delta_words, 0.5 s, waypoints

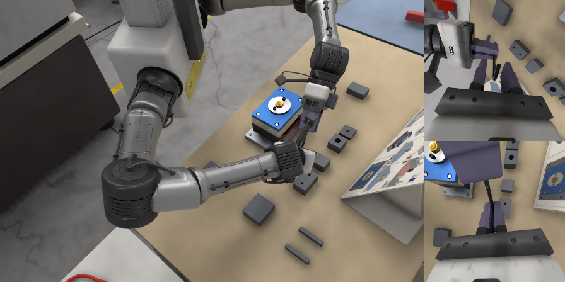R 103 823 543, 30 76 58, 89 0 -46, 4. L 131 777 596, -35 64 -68, 30 76 57, 30. Base. Camera 967, -12 80 59, 99 15 0

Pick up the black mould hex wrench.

R right 0 open 15 L right 0 close 30 B500500500
